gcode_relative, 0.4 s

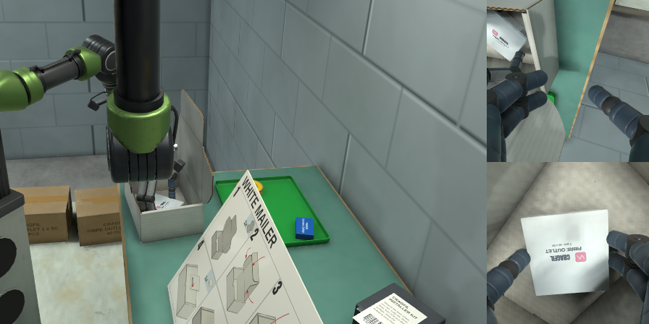R 422 -9 847, 1 -17 -99, -100 -7 0, 73, tips 0 -45 145, 12 45 146, -12 45 146. L 518 133 960, 8 -41 -91, 71 66 -24, 40, tips 0 29 145, 12 -28 146, -12 -28 147. Base. Camera -507 -685 1585, 79 39 -47, 47 -88 6

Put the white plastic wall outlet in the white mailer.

T1 G91 G1 X1.2 Y0.3 Z10.5 A0.0 B0.0 C0.0 S77.0
T1 M100 (thumb) 0.0 -20.9 1.7
T1 M100 (index) 0.0 17.4 0.9
T1 M100 (middle) 0.0 17.3 0.9
T2 G91 G1 X0.0 Y0.0 Z0.0 A0.0 B0.0 C0.0 S39.6
